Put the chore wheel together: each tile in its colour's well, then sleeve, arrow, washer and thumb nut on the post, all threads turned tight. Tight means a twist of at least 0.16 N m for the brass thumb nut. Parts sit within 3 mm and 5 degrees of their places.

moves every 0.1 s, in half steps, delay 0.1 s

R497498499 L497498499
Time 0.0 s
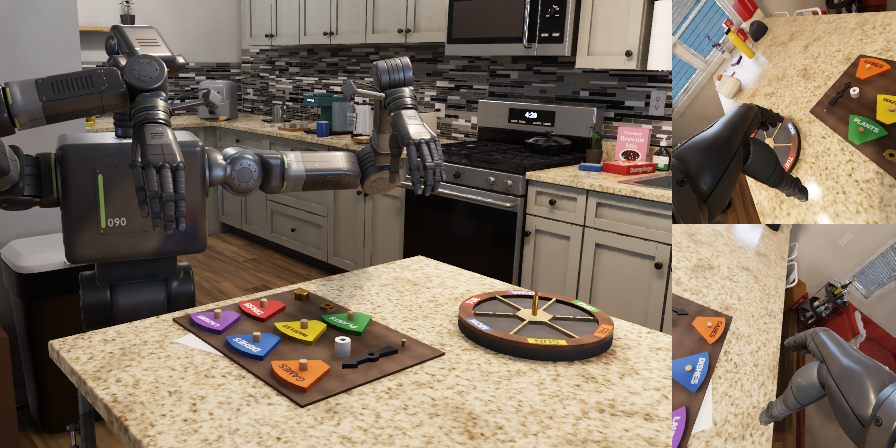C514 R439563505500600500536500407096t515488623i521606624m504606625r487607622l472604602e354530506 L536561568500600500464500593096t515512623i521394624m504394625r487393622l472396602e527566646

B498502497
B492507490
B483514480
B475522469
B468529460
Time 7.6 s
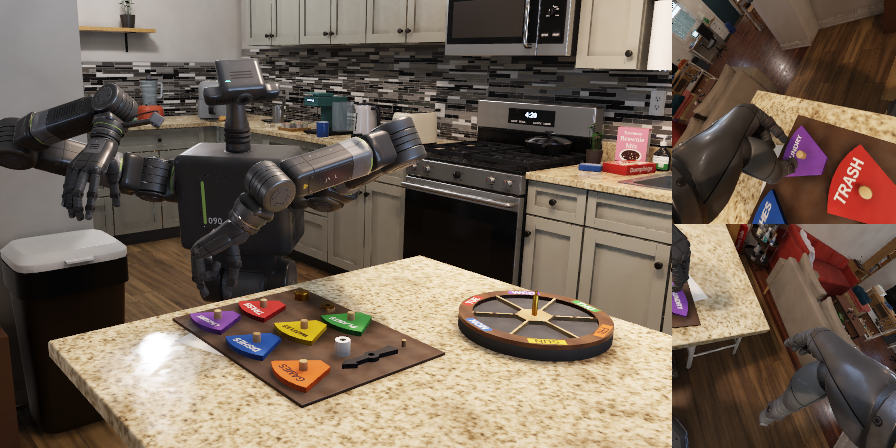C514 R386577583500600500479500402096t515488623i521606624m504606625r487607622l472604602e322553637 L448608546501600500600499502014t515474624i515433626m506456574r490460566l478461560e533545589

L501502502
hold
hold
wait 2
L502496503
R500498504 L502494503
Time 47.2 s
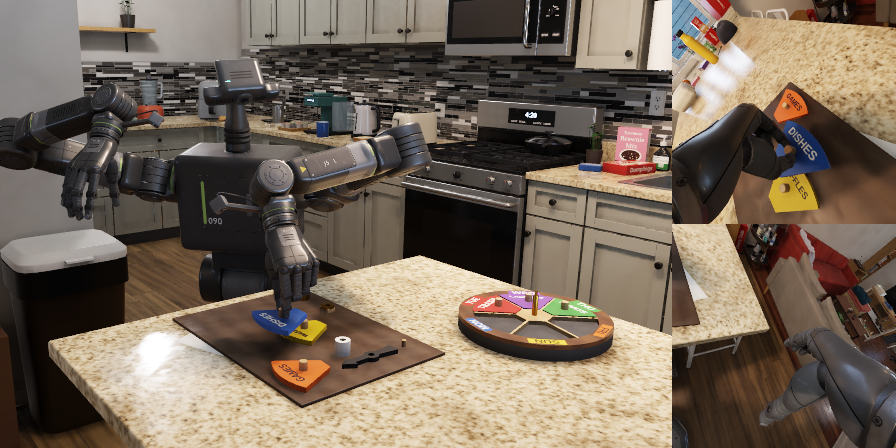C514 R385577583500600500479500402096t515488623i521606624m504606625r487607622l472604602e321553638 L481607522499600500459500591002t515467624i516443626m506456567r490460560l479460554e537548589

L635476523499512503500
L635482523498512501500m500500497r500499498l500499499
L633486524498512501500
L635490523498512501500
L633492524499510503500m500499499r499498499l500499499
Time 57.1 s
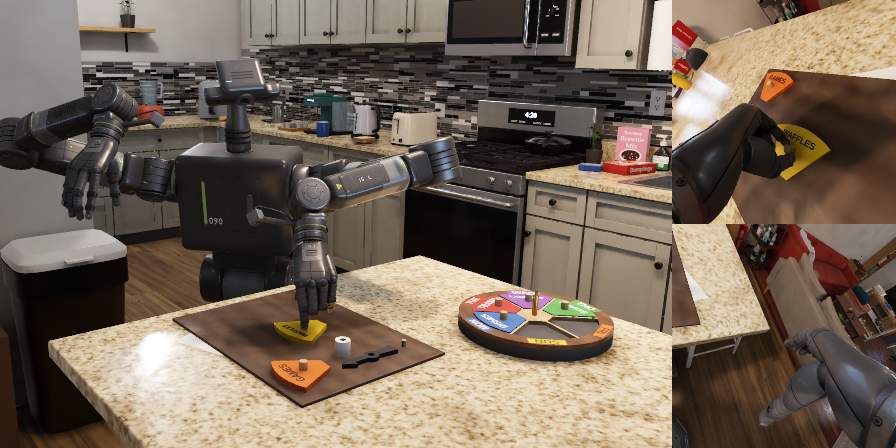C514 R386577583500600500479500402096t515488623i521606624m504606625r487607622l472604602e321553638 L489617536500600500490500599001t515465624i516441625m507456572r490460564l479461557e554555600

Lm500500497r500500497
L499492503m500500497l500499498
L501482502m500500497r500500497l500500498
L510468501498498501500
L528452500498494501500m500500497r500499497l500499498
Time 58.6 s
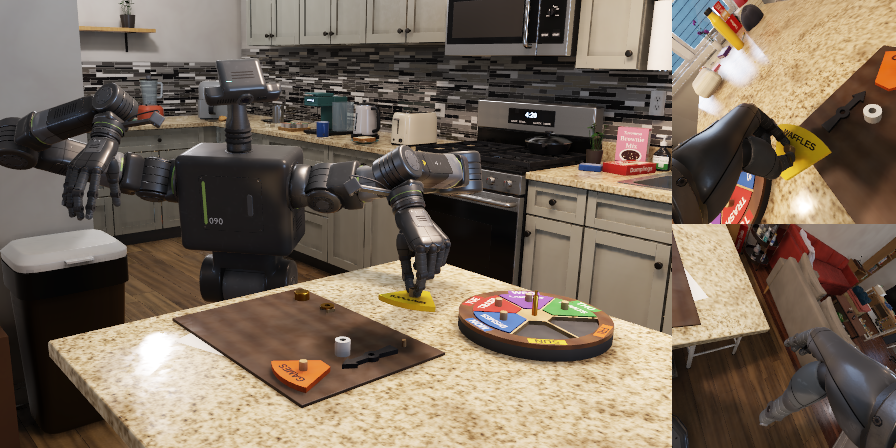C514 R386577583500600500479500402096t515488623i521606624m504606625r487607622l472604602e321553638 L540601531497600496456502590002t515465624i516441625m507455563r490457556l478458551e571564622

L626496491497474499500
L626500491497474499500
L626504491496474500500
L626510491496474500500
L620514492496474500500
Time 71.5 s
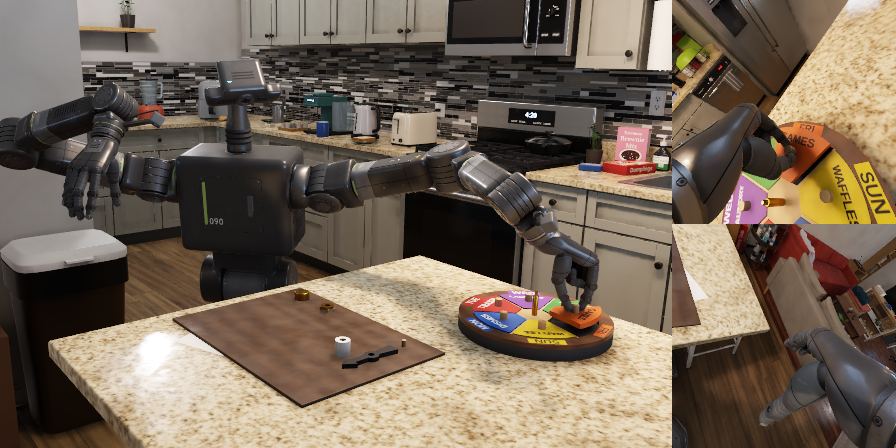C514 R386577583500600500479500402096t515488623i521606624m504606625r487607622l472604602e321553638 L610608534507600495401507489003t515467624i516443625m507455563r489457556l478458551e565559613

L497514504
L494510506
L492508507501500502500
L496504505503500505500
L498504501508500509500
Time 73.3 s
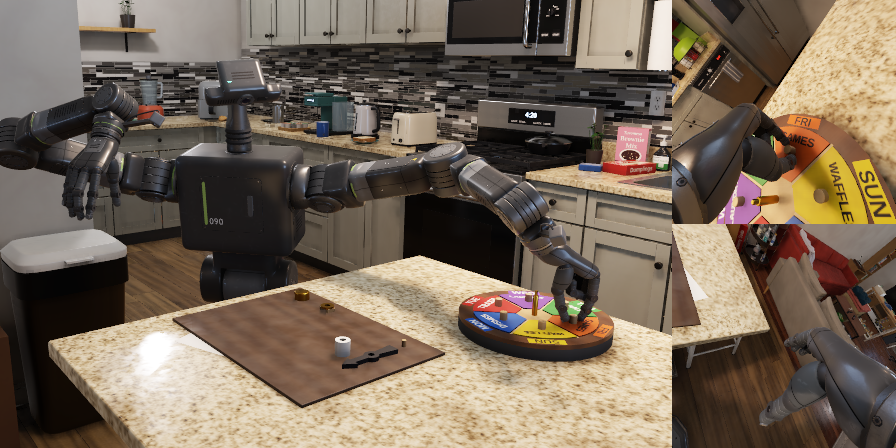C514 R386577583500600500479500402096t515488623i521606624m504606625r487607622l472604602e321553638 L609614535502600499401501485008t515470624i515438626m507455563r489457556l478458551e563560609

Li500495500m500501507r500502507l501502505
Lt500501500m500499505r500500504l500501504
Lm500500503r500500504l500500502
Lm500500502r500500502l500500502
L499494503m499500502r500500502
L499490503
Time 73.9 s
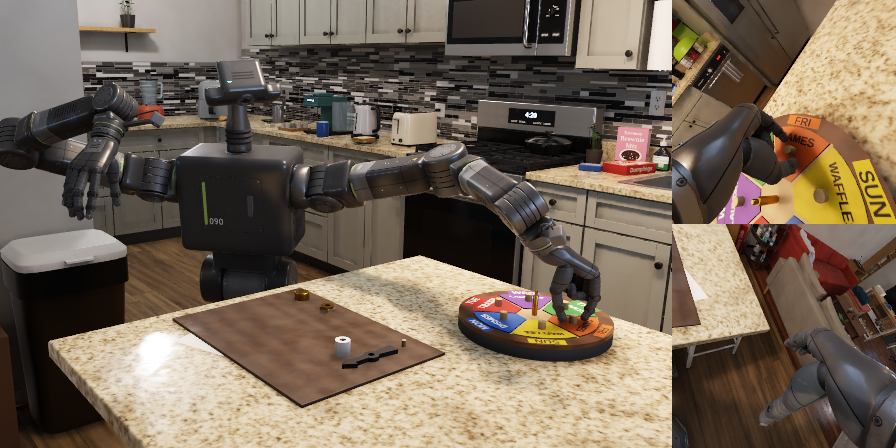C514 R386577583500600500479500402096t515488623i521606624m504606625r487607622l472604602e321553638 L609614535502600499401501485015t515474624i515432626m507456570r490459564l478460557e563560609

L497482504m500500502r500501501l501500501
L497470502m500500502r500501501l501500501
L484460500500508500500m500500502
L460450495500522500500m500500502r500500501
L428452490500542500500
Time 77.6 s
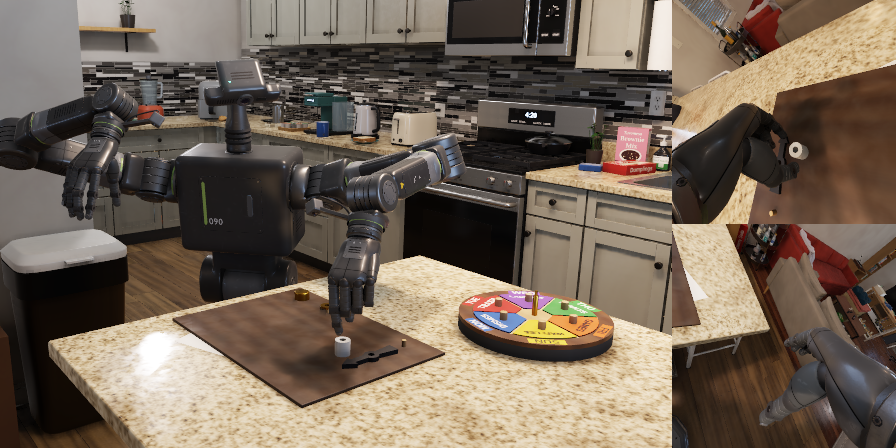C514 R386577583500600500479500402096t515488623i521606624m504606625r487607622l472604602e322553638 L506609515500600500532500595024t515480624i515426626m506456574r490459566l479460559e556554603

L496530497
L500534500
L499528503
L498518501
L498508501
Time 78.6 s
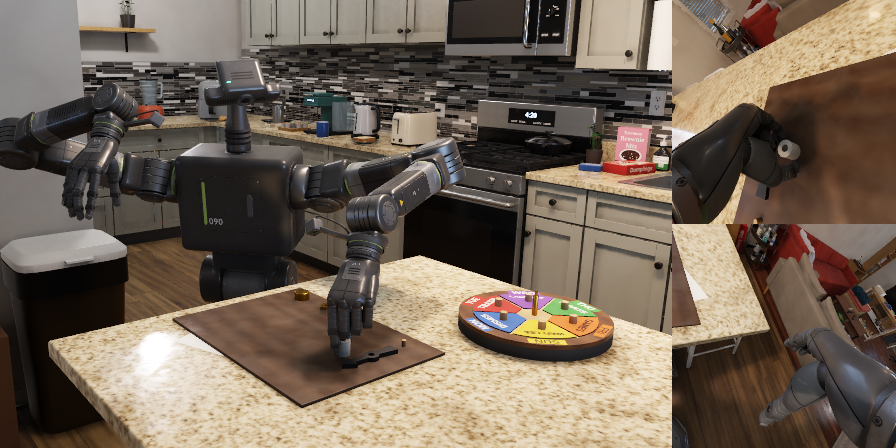C514 R386577583500600500479500402096t515488623i521606624m504606625r487607622l472604602e322553638 L506618514499600500532501595022t515479624i515427626m506456574r490459566l479460559e556556602

Lt500496500i500506500
Lt500497500i500506500
Lt500497500i500506500
Lt500496500i500506500
Lt500496500i500506500
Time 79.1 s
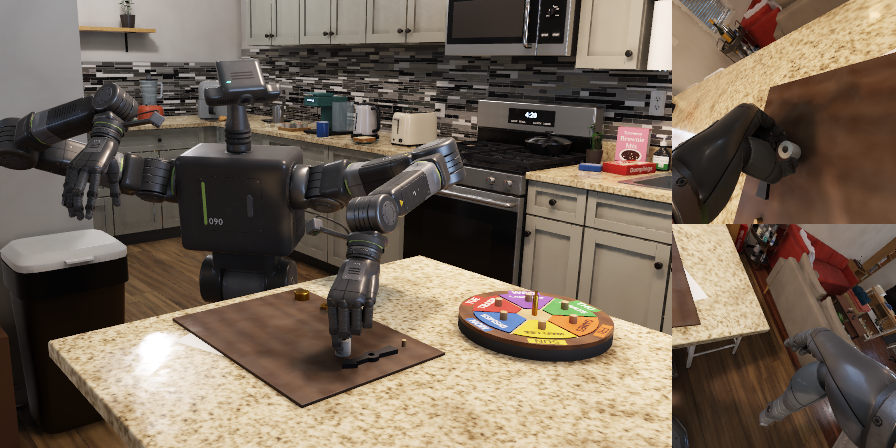C514 R386577583500600500479500402096t515488623i521606624m504606625r487607622l472604602e322553638 L506618514499600500532501595012t515474624i515436626m506456574r490459566l479460559e556556602

Lt500498500i500504499
Lt500494498i501508497m500500498r500500498l500500499
Lt501489497i502511496m500500497r500500497l500500497
Lt501488497m500500497l501500497
Lt501487497i502511497m500500497r500500497
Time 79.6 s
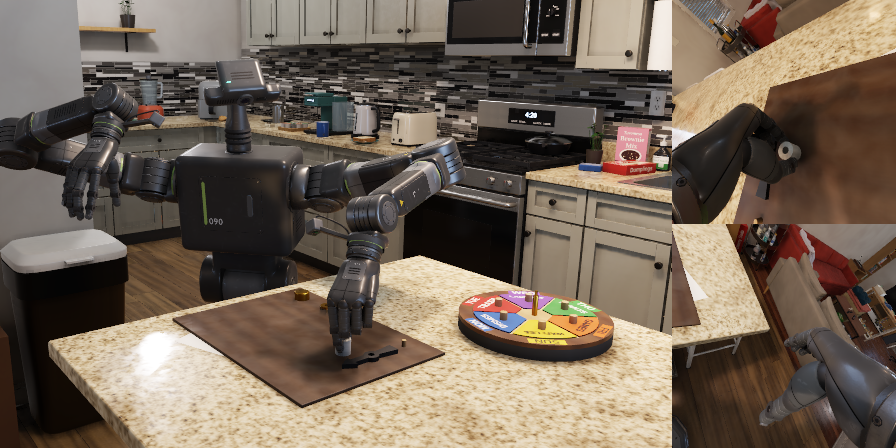C514 R386577583500600500479500402096t515488623i521606624m504606625r487607622l472604602e322553638 L506618514499600500532501595011t515473624i516439625m506456572r490460564l478460557e556556602

Lm500500497r500500497l501499498
Lm500500497l500500498
Lm500500497r500500497l500500498
hold
Lm500500497r500499497l500499498
L499490503
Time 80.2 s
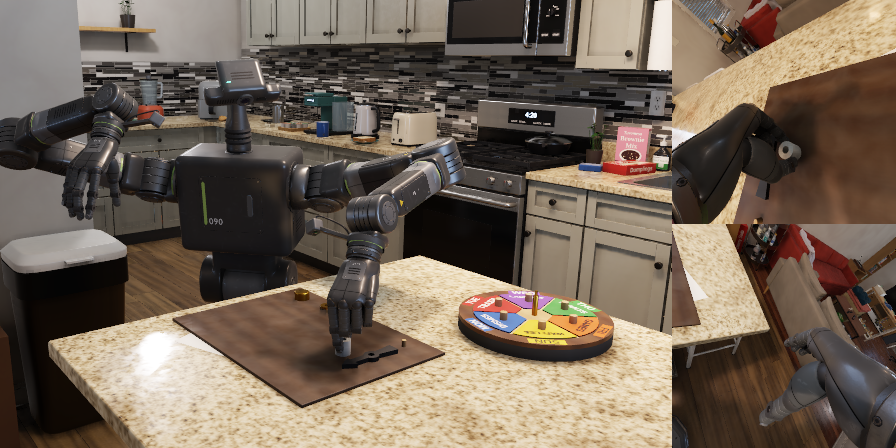C514 R386577583500600500479500402096t515488623i521606624m504606625r487607622l472604602e322553638 L506618514499600500532501595010t515473624i516438626m507456567r490460559l479460554e556556602

L499478503m500500497r500499498l500499498
L505458504
L516438507
L541424516m500499498r500499499l500499499
L574422529
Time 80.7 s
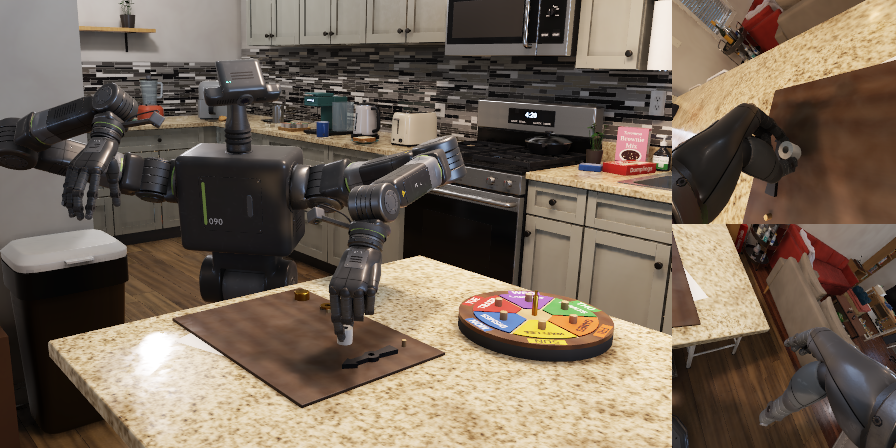C514 R386577583500600500479500402096t515488623i521606624m504606625r487607622l472604602e322553638 L507611514499600500532501595010t515473624i516438626m507456564r490459557l478459551e557555603

L603430541502500499500
L619442543
L627454546
L627466546
L630474548
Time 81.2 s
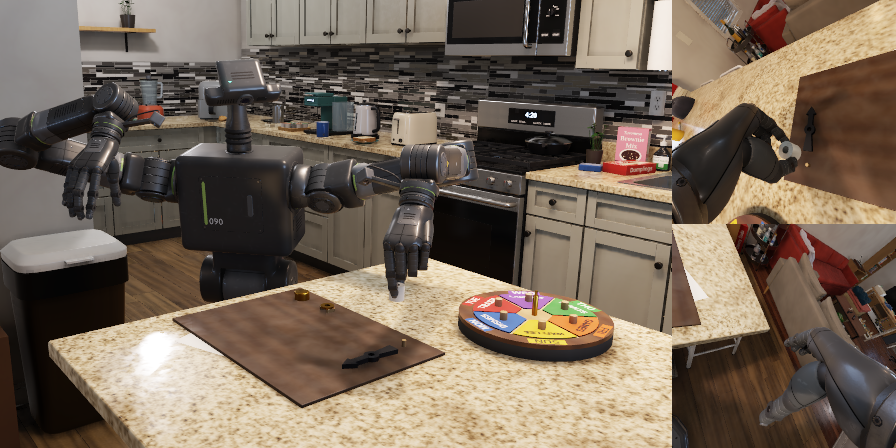C514 R386577583500600500479500402096t515488623i521606624m504606625r487607622l472604602e321553638 L532596522499600500532501595011t515472624i516438626m507455562r490458556l478458551e568559617

L629480546
L629486546501500497500
L630490548
L629496546
L629502546
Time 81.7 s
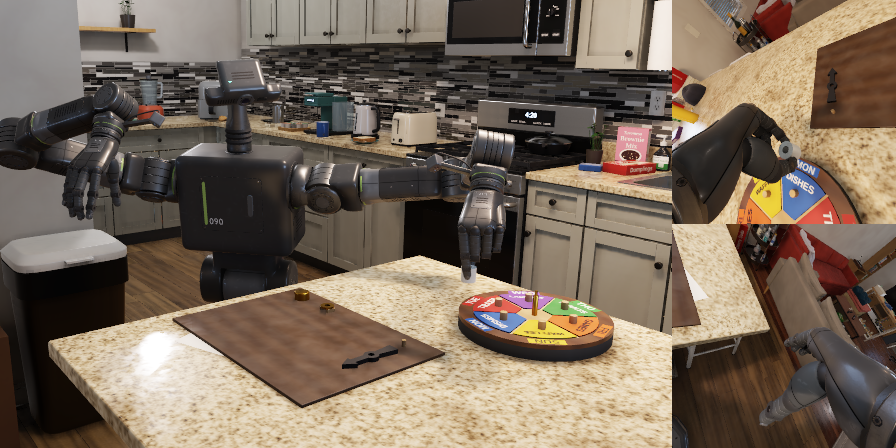C514 R386577583500600500479500402096t515488623i521606624m504606625r487607622l472604602e321553638 L564592534500600500532500595011t515472624i516438626m507455562r490458556l478458551e575570628

L621508544
L604514538
L576520528
L547524517
L524520510
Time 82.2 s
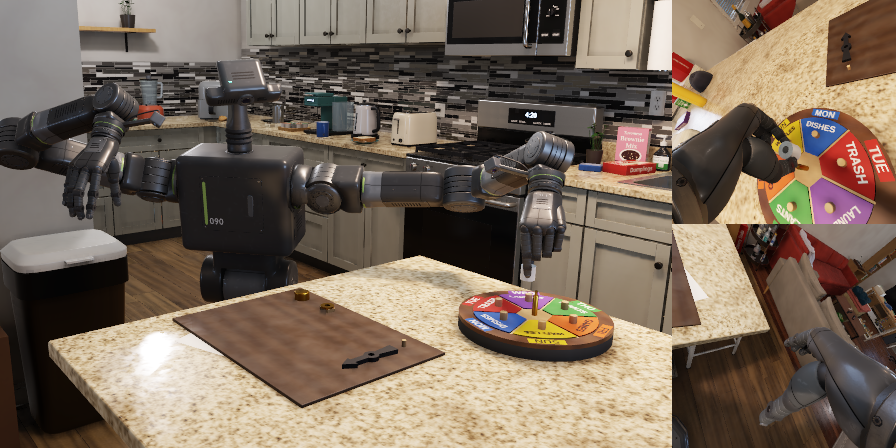C514 R386577583500600500479500402096t515488623i521606624m504606625r487607622l472604602e321553638 L592595544499600500532500595011t515472624i516438626m507455562r490458556l478458551e576575632

hold
hold
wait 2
L498498501
L498500501
L499504498
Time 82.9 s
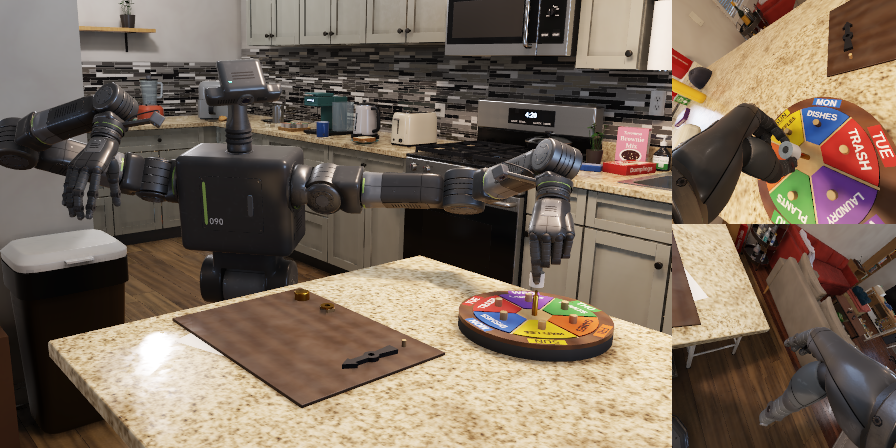C514 R386577583500600500479500402096t515488623i521606624m504606625r487607622l472604602e321553638 L595598545500600500532500595011t515472624i516438626m507455562r490458556l478458551e576576632

L499508498
L497508499
L497508502
L498508501
L498510501
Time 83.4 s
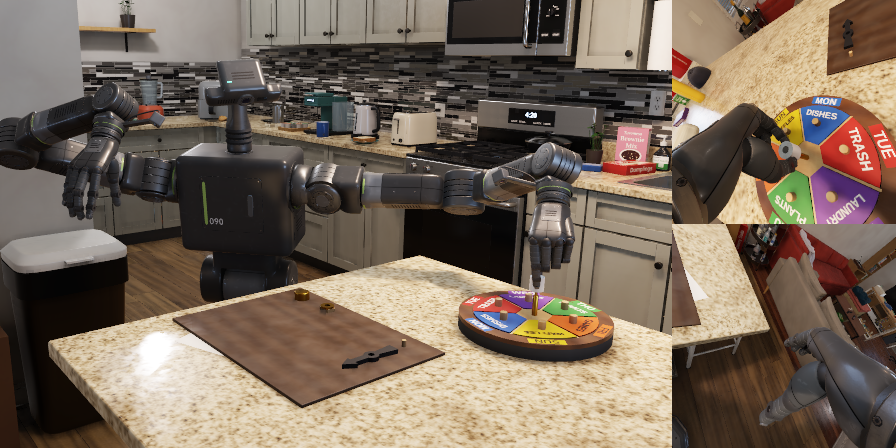C514 R386577583500600500479500402096t515488623i521606624m504606625r487607622l472604602e321553638 L595600544500600500532500595011t515472624i516438626m507455562r490458556l478458551e576577632

L498510501
L498510501
L498508501
L497508502
L497510502
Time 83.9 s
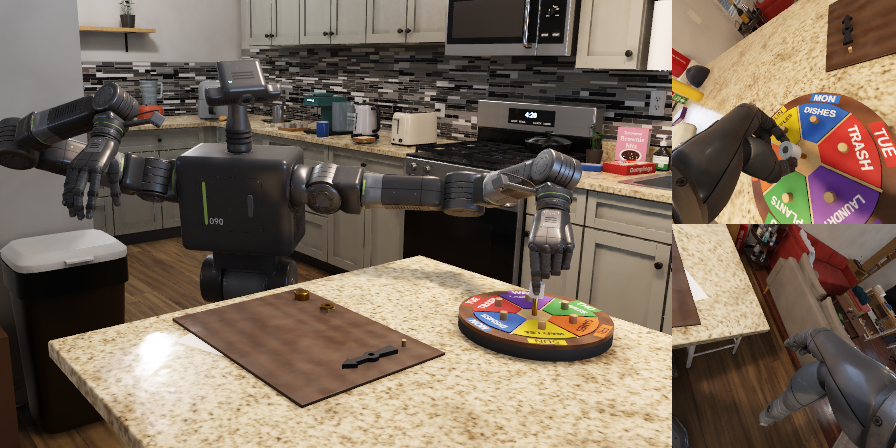C514 R386577583500600500479500402096t515488623i521606624m504606625r487607622l472604602e321553638 L595603544500600500532500595011t515473624i516438626m507455562r490458556l478458551e577578633

L498510501
L498510501
L498508501
L498510501
L498510501
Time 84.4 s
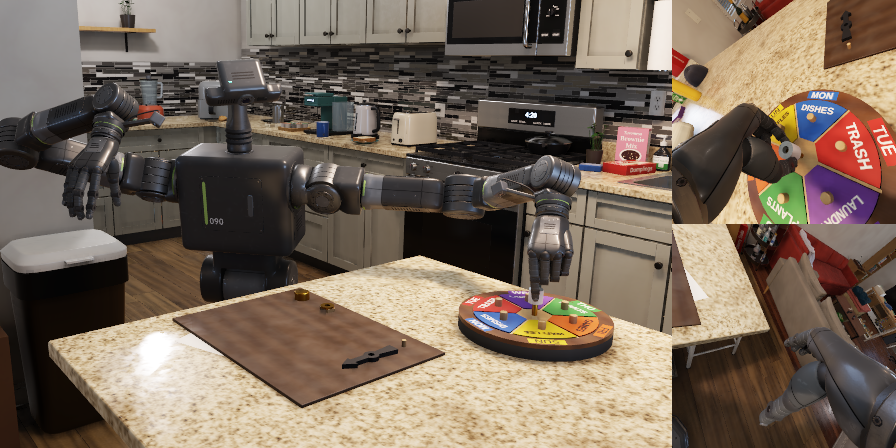C514 R386577583500600500479500402096t515488623i521606624m504606625r487607622l472604602e321553638 L595606544500600500532500595011t515473624i516438626m507455562r490458556l478458551e577580634

L498510501
L498508501
L498508501
L498510501
L498510501
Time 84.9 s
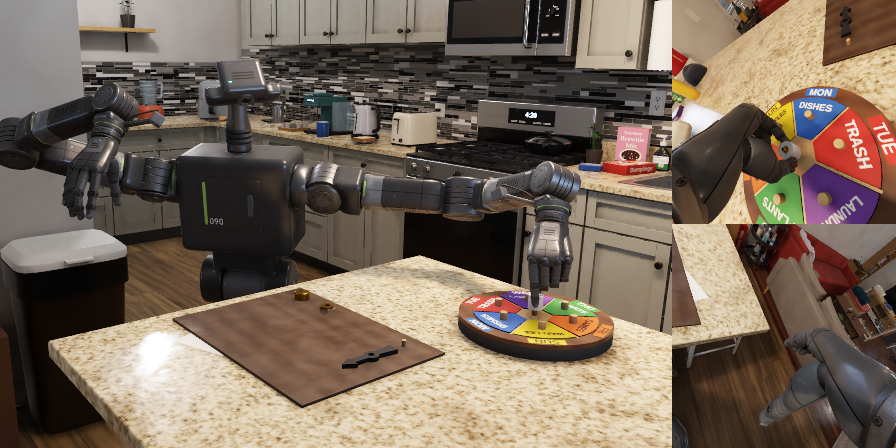C514 R386577583500600500479500402096t515488623i521606624m504606625r487607622l472604602e321553638 L595609544500600500532500595011t515473624i516438626m507455562r490458556l478458551e577581634

L498510501e503502505
L498510501e501500506
L498506501e501500506
L498502501
Lt502488497r499499500
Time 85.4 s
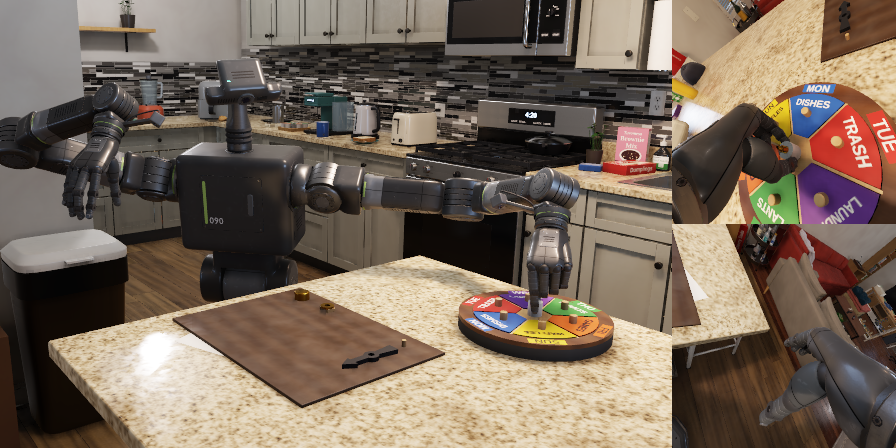C514 R386577583500600500479500402096t515488623i521606624m504606625r487607622l472604602e321553638 L595612544500600500532500595011t515473624i516438626m507455562r490458556l478458551e577582635

hold
hold
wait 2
L496498500
hold
hold
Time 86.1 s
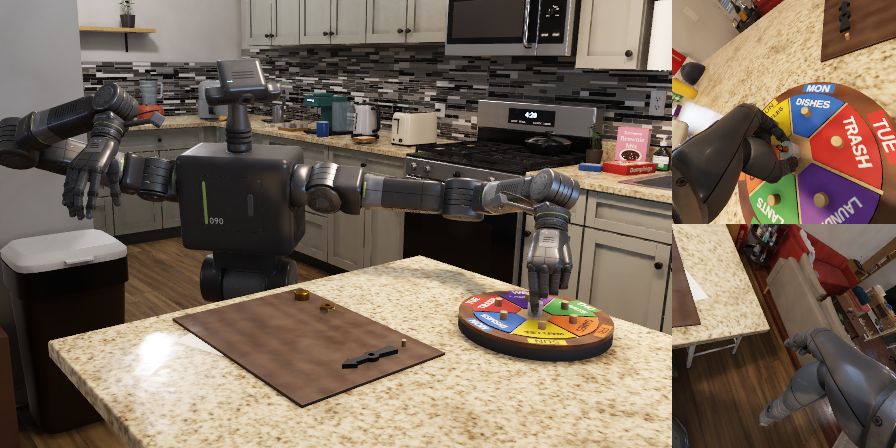C514 R386577583500600500479500402096t515488623i521606624m504606625r487607622l472604602e321553638 L595612544500600500532500595011t516473624i516439626m507455562r489457556l478458551e577582635

hold
L498496501t501494499i501506499
Lt500499500i500500501
L498492501t500501500i500499500
L497490502t500502500i500499499
L498480501t500502500i500498499
L498468501t500502500i499497500
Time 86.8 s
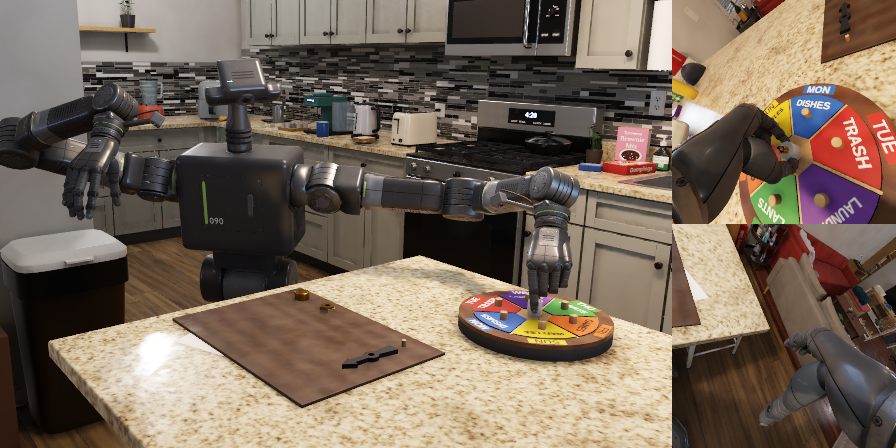C514 R386577583500600500479500402096t515488623i521606624m504606625r487607622l472604602e321553638 L595611544500600500532500595014t516475625i516437626m507455562r489457556l478458551e577582635

L498446501t500507500i500490500m500501504r500502503l501502503
L497432502i500490500m500501506r501503504l500501503
L497434502t500503500m500502508r500502506l501502506
L498446501i499497500m500501507l500501503
L498468501m500500505r500501503
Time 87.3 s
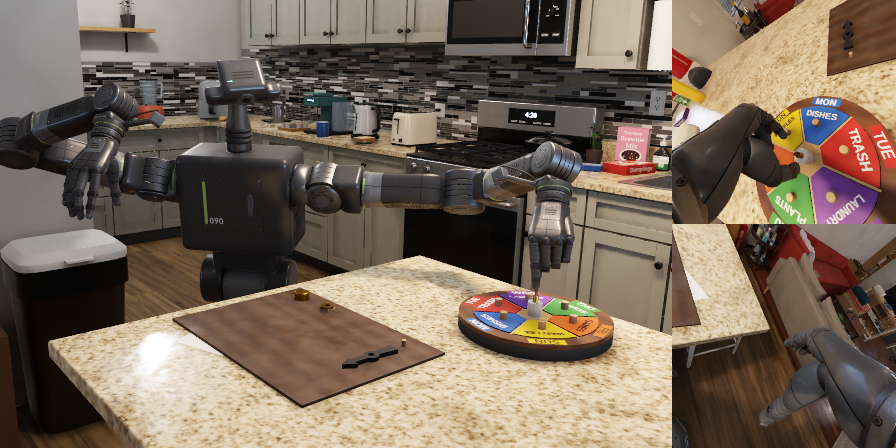C514 R386577583500600500479500402096t515488623i521606624m504606625r487607622l472604602e321553638 L595598544500600500532500595025t516481625i516426626m507457570r490460562l478460555e576577632

Lm500499503r500500502l500500502
Lt499500500r500500502
Lr500500502
Lr500500502l501500502
Lt500501500i500499500
Lt500507501i500491501
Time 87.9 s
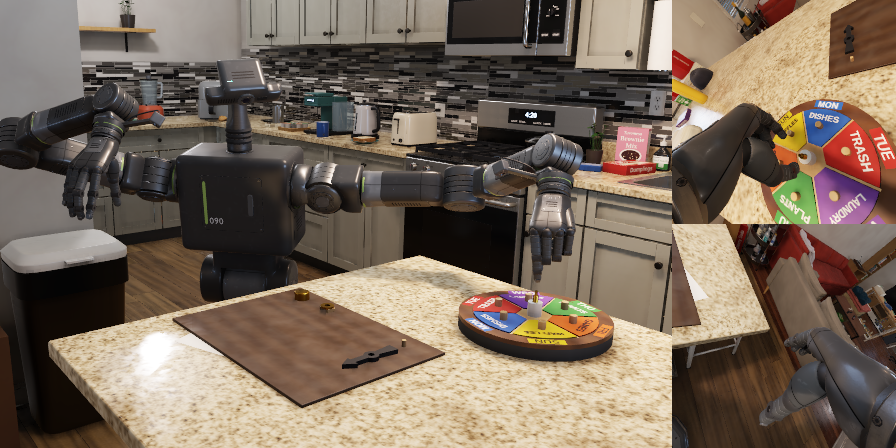C514 R386577583500600500479500402096t515488623i521606624m504606625r487607622l472604602e321553638 L595596544500600500532500595025t515481625i515425626m507456574r490460566l478460559e576574631

Lt500518501i500480501
Lt500526499i500474498
Lt501523497i501480496
Li501489497
Lt500506499l500501500
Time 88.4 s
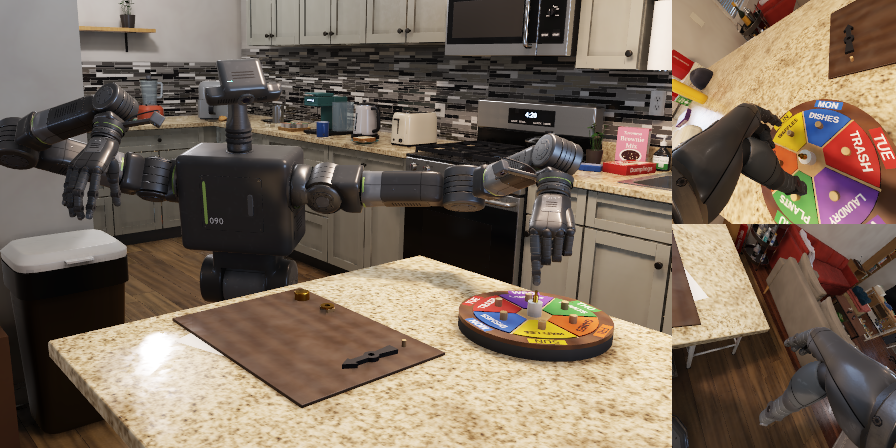C514 R386577583500600500479500402096t515488623i521606624m504606625r487607622l472604602e321553638 L595596544500600500532500595067t515508624i515397624m507456574r490460566l479460559e576574631

Li500499500
Lt500501500
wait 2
L490486499498496501500t500490502i500505502
L478474494498490501500t500484501i500511501
L453470483499478498500t500486499i500511501
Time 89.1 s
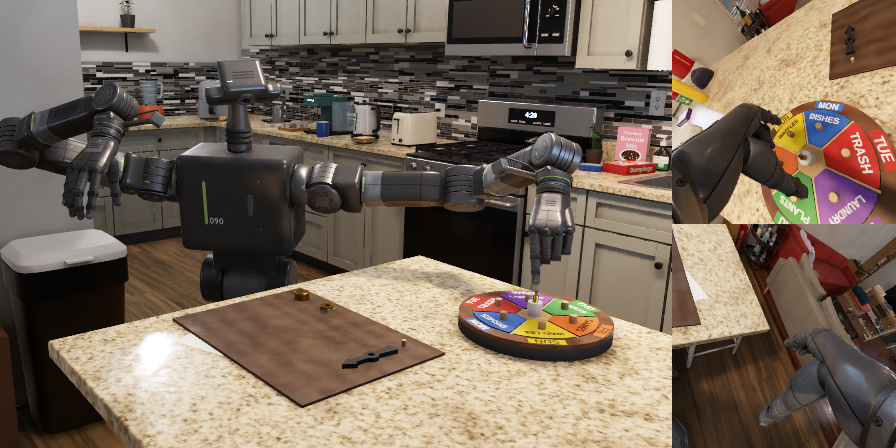C514 R386577583500600500479500402096t515488623i521606624m504606625r487607622l472604602e321553638 L594595544500600500531500595065t515506624i515397625m507456574r490460566l478461559e576575631

L429478471499464498500t500490494i500511497
L400490457500448500500t500491488i500512488
L382500449501436502500t501489485i501514483
L371510446500430500500t501490488i501511487
L371518446498430501500t499498497i499500499e479448454
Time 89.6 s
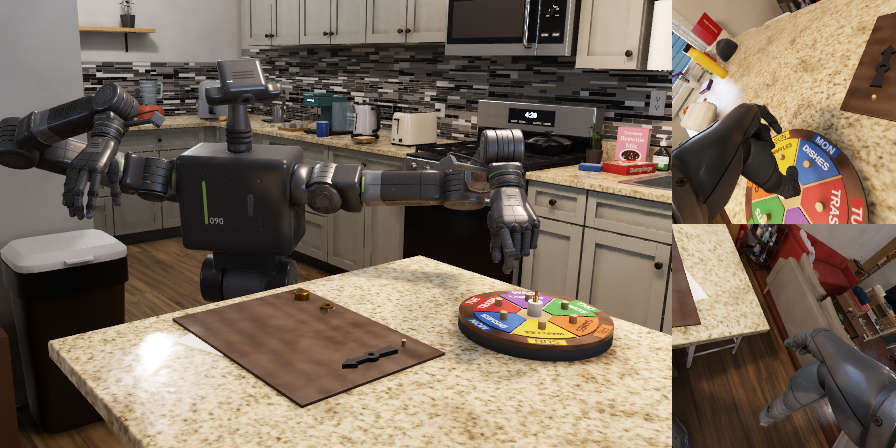C514 R386577583500600500479500402096t515488623i521606624m504606625r487607622l472604602e321553638 L573592534501600501492500600032t516486611i516421611m507456574r490460566l478461559e576574631

L371526446498432501500t500494497i500503498m500500499r500499498l501499499
L370530445499430503500t500496498m500500501r500499500l501500500
L374534447498430501500t501498498i501503497
L377538448498432501500r500500501l500500501
L380546450498434501500t500499500i500503500m500500499r500500499l500500499
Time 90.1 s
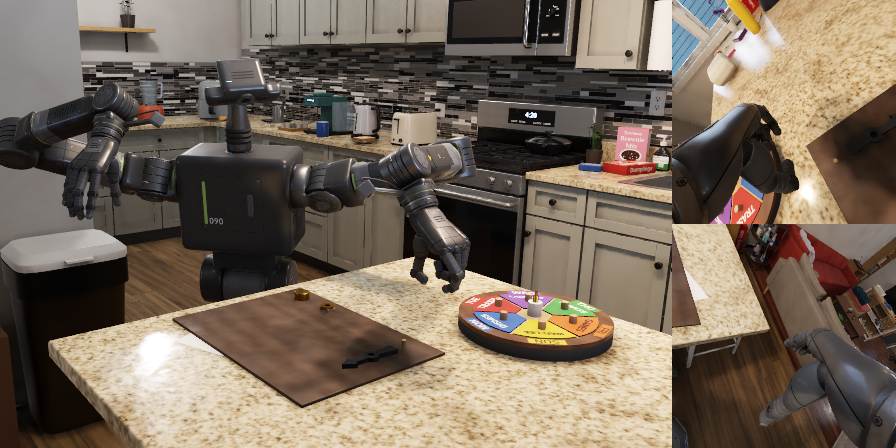C514 R386577583500600500479500402096t515488623i521606624m504606625r487607622l472604602e321553638 L542600521501600500439500579024t516480606i516425607m507456574r490459566l479461559e565556614

L386552452497438502500t500499500i500501500m499500500r500501500l500500501e383476389
L401558459498446501500i500502500l501500500
L422556468498458501500i500499500r500500501l500500501
L452546481498474501500
L475536493498486501500
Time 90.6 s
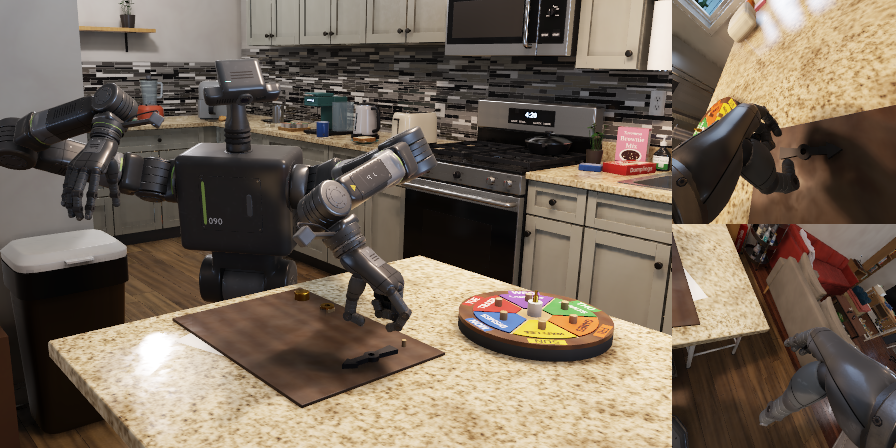C514 R386577583500600501479500402096t515488623i521606624m504606625r487607622l472604602e322553638 L518613510500600500410500544023t517479606i517427607m506456574r490460566l479461560e538550589

L493520499
hold
Li500501500
hold
hold
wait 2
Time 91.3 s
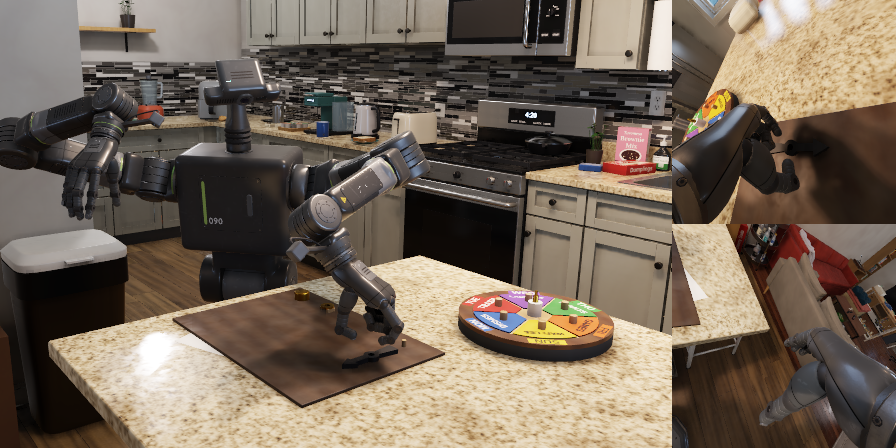C514 R386577583500600500479500402096t515488623i521606624m504606625r487607622l472604602e321553638 L516617510500600499409500541023t517479606i517427607m506456574r490460567l479461560e534552586

L502496503
hold
L502496503
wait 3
L504506500
L511516499
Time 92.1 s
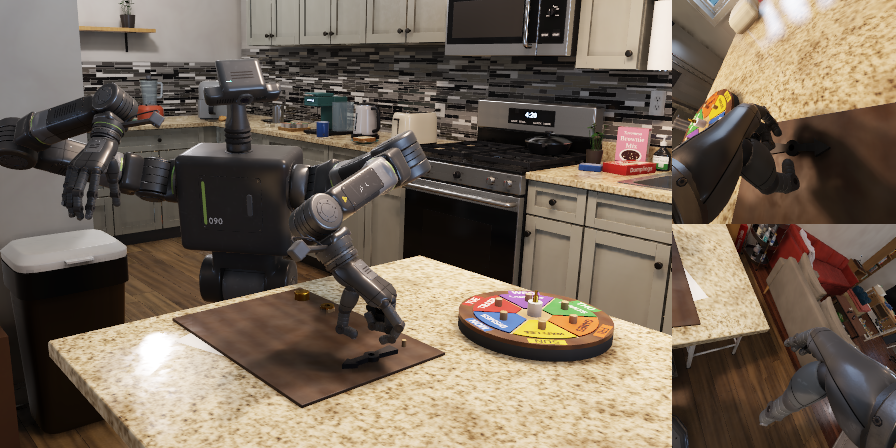C514 R386577583500600500479500402096t515488623i521606624m504606625r487607622l472604602e321553638 L516617510500600499409500541023t517479606i517427607m506456574r490460567l479461560e535552586

L511524499502500499500
L504526500
L498522501500500500500
L499516503
hold
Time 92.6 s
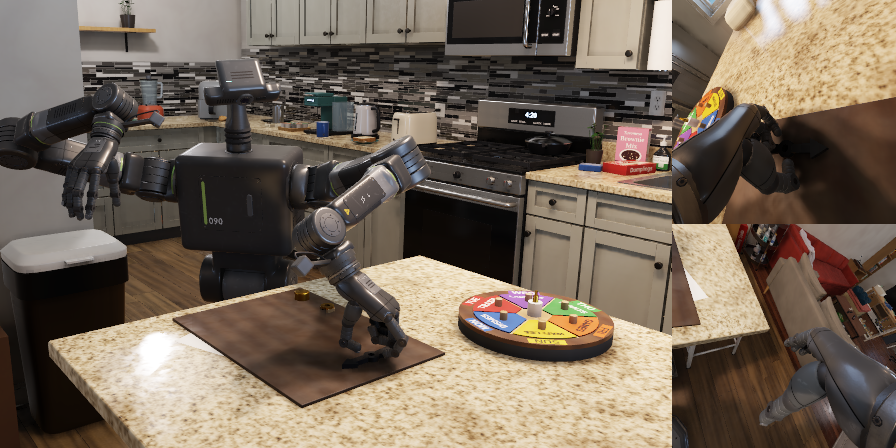C514 R386577583500600500479500402096t515488623i521606624m504606625r487607622l472604602e321553638 L518623509500600500409500541023t517479606i517427607m506456574r490460567l479461560e535554585

hold
hold
Lt501495500i501505500
hold
Li500505500
Lt500498500i500505500
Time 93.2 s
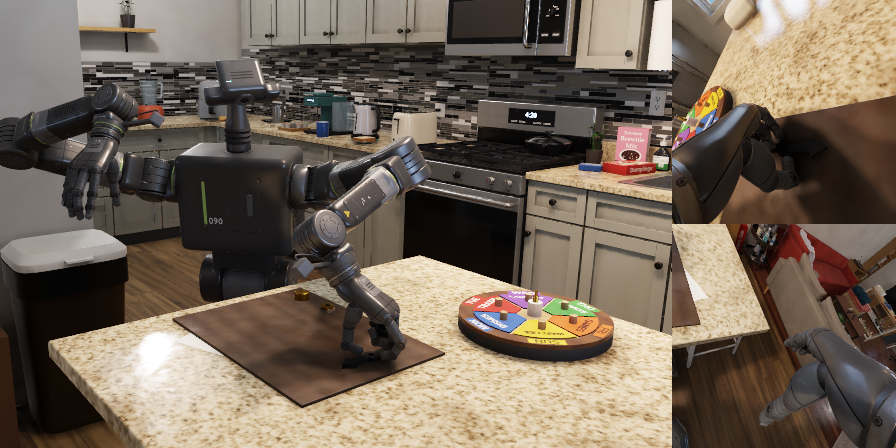C514 R386577583500600500479500402096t515488623i521606624m504606625r487607622l472604602e321553638 L518624509500600500409500541017t517475606i517431607m506456574r490460567l479461560e535555585

Li500505500
Lt500498500i501505500
Lt500497500i500505500
Lt500496500i500505500
Lt500500499i500501499
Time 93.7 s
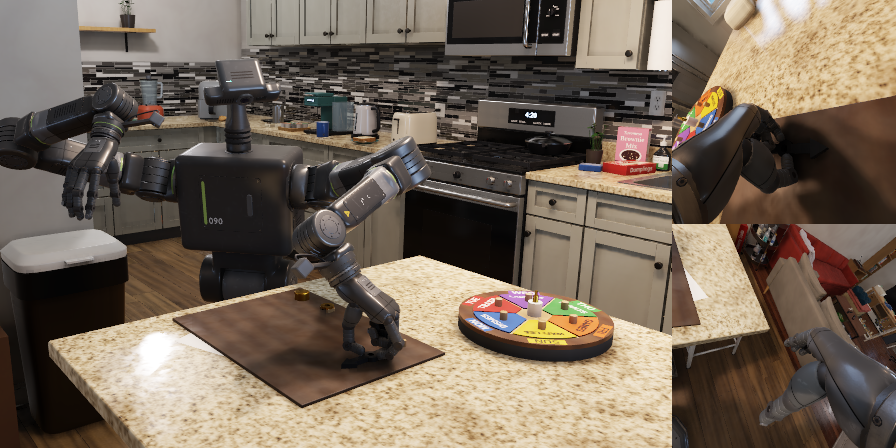C514 R386577583500600500479500402096t515488623i521606624m504606625r487607622l472604602e321553638 L518624509500600500409500541011t517472607i518437608m506456574r490460567l479461560e535555585

Lt500498499i500503498m500500499r500500498l500500498
Lt500497498i501504497m501500497r500500497l501500497
Li501505498r500500497
Lt500496499i501506498m500500497r500500497l501499497
Lm500500497r500500497
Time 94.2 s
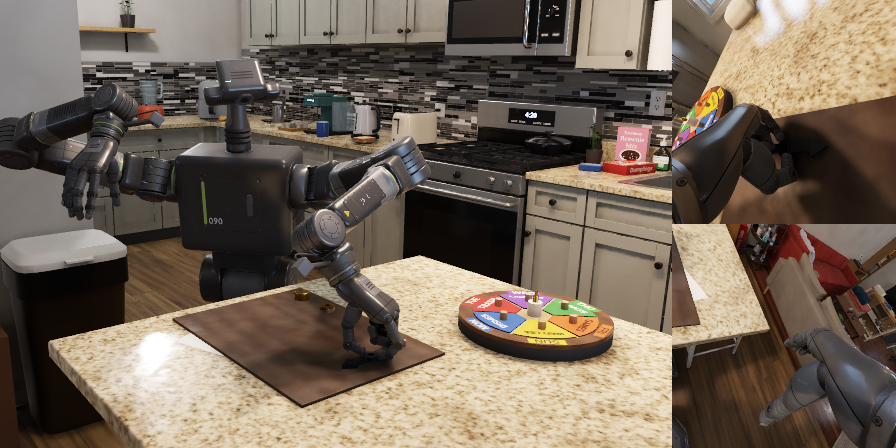C514 R386577583500600500479500402096t515488623i521606624m504606625r487607622l472604602e321553638 L518624509500600500409500541010t517471606i518436608m507456571r490460564l479461557e535555585

Lm500500497r500500497l500500498
Lm500500497r500500497l500500498
hold
Lt500497498m500500497r500499497l500499498
L499492503
L501482502m500500497r500499498l500499498
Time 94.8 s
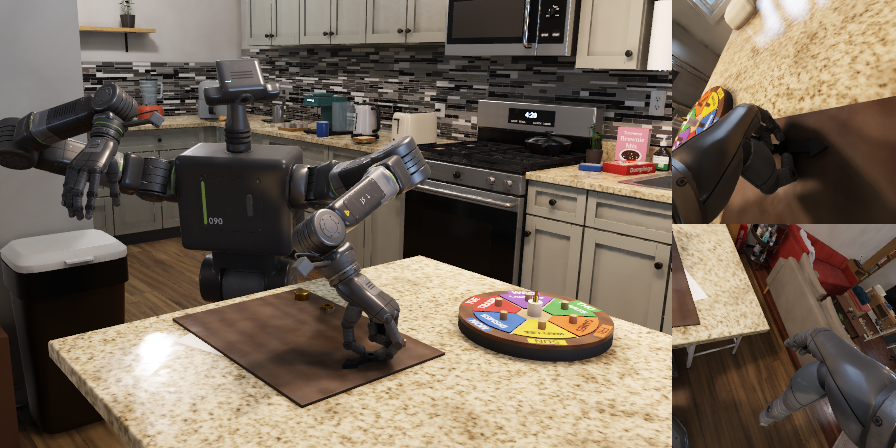C514 R386577583500600500479500402096t515488623i521606624m504606625r487607622l472604602e321553638 L518624509500600500409500541010t517471607i518437608m506456567r490460559l479460554e535555585

L504462503500502500500
L511442508500508500500
L534426520500524500500i501506497m500499499r500499499l500499499
L562420532500542500500
L585430541500556500500
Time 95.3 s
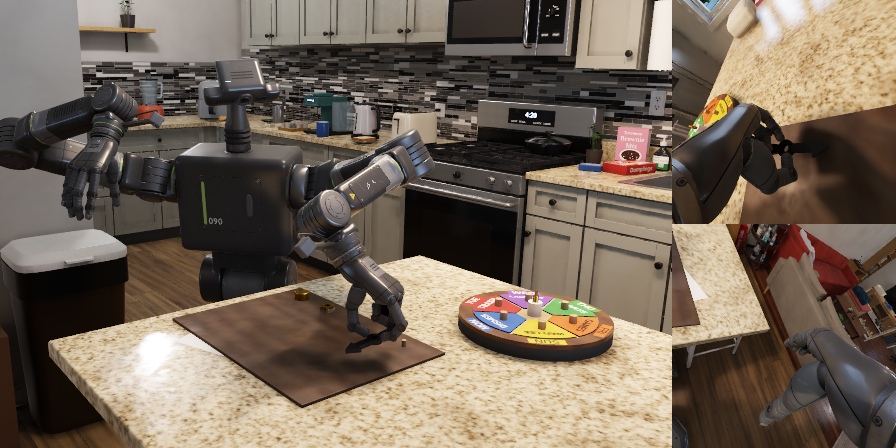C514 R385577583500600501479500402096t515488623i521606624m504606625r487607622l472604602e321553638 L520614511500600500412500547010t518471607i518437608m506456563r490459557l478459551e539550590

L597442546500564500500r499498499e617526602
L600458547500568500500
L600466547500568500500
L600474547500568500500
L601478549500570500500
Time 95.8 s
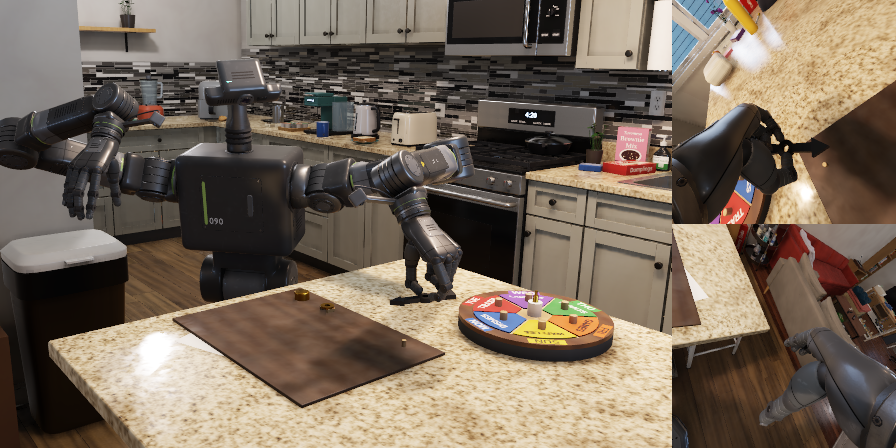C514 R386577583500600500479500402096t515488623i521606624m504606625r487607622l472604602e321553638 L543601521500600500447500585010t518471607i518437608m506455563r490457556l478458551e565557614

L599484550500570500500
L599486550500570500500
L601490549501570497500
L600496547501570497500
L600502547499572498500
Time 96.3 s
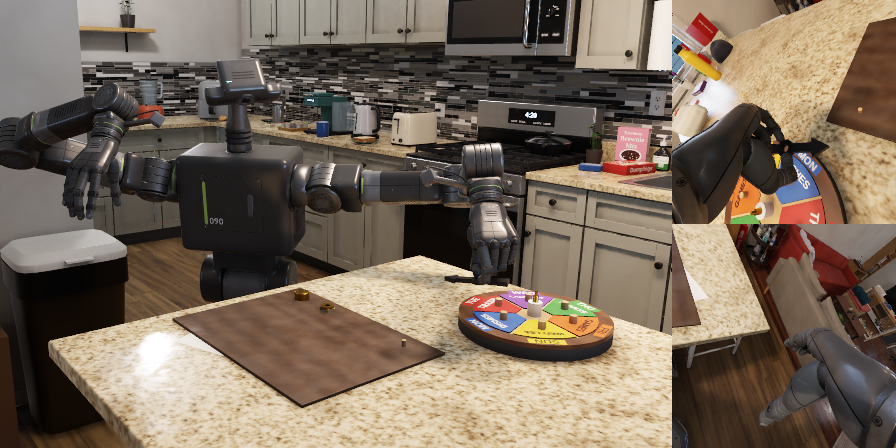C514 R386577583500600500479500402096t515488623i521606624m504606625r487607622l472604602e321553638 L568598533499600500503500600010t518471607i518437608m506455563r490457556l478458551e576574630

L597506546500570500500
L588512542499562498500
L570518534499550498500
L549522525499536498500
L527520515501522497500
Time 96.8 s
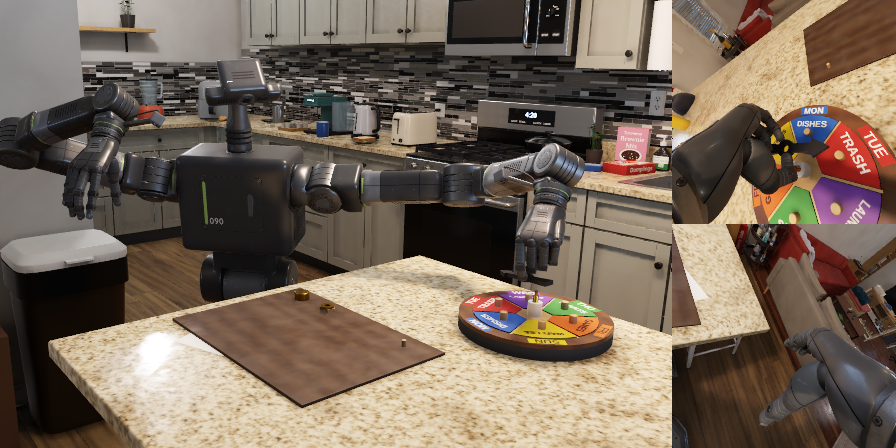C514 R386577583500600500479500402096t515488623i521606624m504606625r487607622l472604602e321553638 L591601543499600500554501584010t518471607i518437608m506455563r490457556l478458551e575572628

L511512508
hold
L498498501
hold
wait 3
L497498502
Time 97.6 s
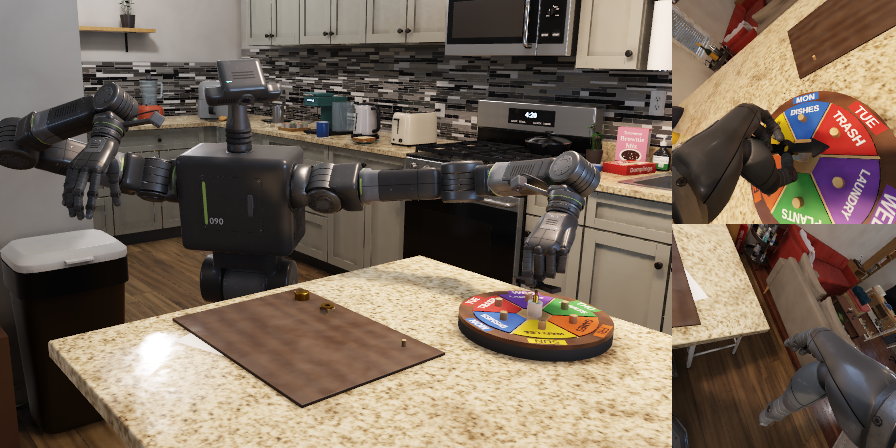C514 R386577583500600500479500402096t515488623i521606624m504606625r487607622l472604602e321553638 L595604545500600500562500579010t518471607i518437608m506455563r490457556l478458551e574570626

hold
L497498502
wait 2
L498498501500502500500
L502502499498504501500
L502504499498506501500
L500506500
L498506501
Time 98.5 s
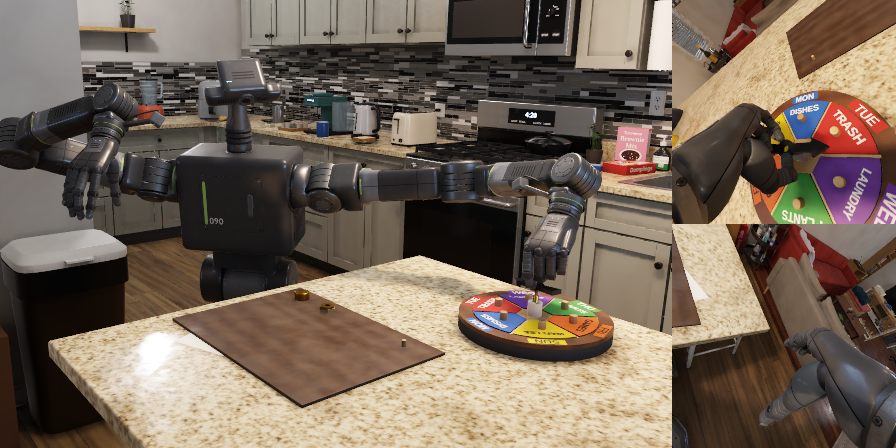C514 R386577583500600500479500402096t515488623i521606624m504606625r487607622l472604602e321553638 L595605544500600500563500578010t518471607i518437608m506455563r490457556l478458551e573569625

L499510503
L499510503
L497508502
L497506502t498497498
L498506501
